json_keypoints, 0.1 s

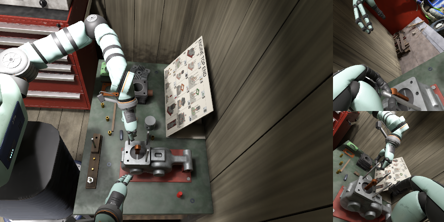R 474 -184 1082, 7 20 -98, 37 91 21, 81, tips 13 -10 103, 18 89 104, 3 90 105. L 489 35 1019, 2 -3 -100, -38 93 -3, 3, tips 15 -28 91, 15 -49 92, 6 -38 53. Base. Camera 512 -331 1797, 12 51 -85, 99 -2 13
{"right": {"points": [465.0, -207.2, 1199.2, 455.6, -229.3, 1071.4, 492.3, -138.1, 1092.4], "thumb": [12.7, -10.4, 103.3], "index": [17.8, 89.0, 104.3], "middle": [3.4, 89.6, 105.3]}, "left": {"points": [486.6, 38.3, 1139.1, 484.4, 45.4, 1018.8, 492.9, 24.6, 1019.5], "thumb": [15.2, -28.1, 90.8], "index": [15.5, -48.7, 92.5], "middle": [5.7, -37.9, 53.0]}, "base": [0.0, 0.0, 0.000]}

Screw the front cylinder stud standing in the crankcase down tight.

{"right": {"points": [465.2, -208.2, 1199.0, 455.7, -230.2, 1071.2, 492.4, -139.0, 1092.3], "thumb": [12.6, -10.3, 103.3]}, "left": {"points": [485.1, 38.9, 1139.7, 480.3, 45.5, 1019.2, 495.4, 23.6, 1020.4], "thumb": [15.2, -25.6, 90.4], "index": [15.4, -52.1, 91.7], "middle": [5.7, -37.4, 54.9]}}
